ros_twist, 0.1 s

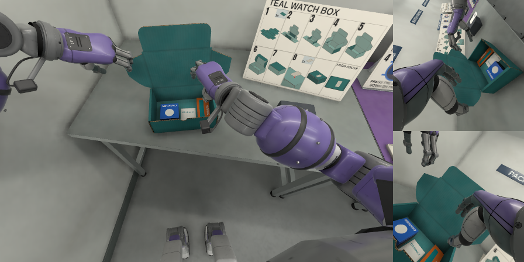R 461 -56 1030, 55 11 -83, 78 29 55, 57, tips 15 11 125, 24 82 125, 6 83 125, -10 41 66. L 494 180 1088, 54 0 -84, -12 99 -8, 54, tips 15 -13 124, 24 -83 126, 6 -82 125, -10 -40 66. Base. Head -6 60. Camera 103 -7 1388, 50 -5 -87, -10 -99 0

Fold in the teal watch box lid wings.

right_twist: {linear: {x: 0.005, y: -0.057, z: 0.049}, angular: {x: -0.30, y: -0.06, z: 0.57}}
right_gripper: {position: 0.057}
right_thumb: {thumb_x: 0.000, thumb_y: 0.000, thumb_z: 0.000}
right_index: {index_x: 0.000, index_y: 0.000, index_z: 0.000}
right_middle: {middle_x: 0.000, middle_y: 0.000, middle_z: 0.000}
right_ring: {ring_x: 0.000, ring_y: 0.000, ring_z: 0.000}
left_twist: {linear: {x: 0.025, y: 0.004, z: -0.001}, angular: {x: 0.14, y: -0.02, z: -0.23}}
left_gripper: {position: 0.055}
left_thumb: {thumb_x: 0.000, thumb_y: 0.027, thumb_z: 0.002}
left_index: {index_x: 0.000, index_y: 0.000, index_z: 0.000}
left_middle: {middle_x: -0.002, middle_y: -0.017, middle_z: 0.000}
left_ring: {ring_x: 0.000, ring_y: 0.000, ring_z: 0.000}
cmd_vel: {linear: {x: 0.000, y: 0.000}, angular: {z: 0.00}}
head: {pan: 0.00, tilt: 0.00}
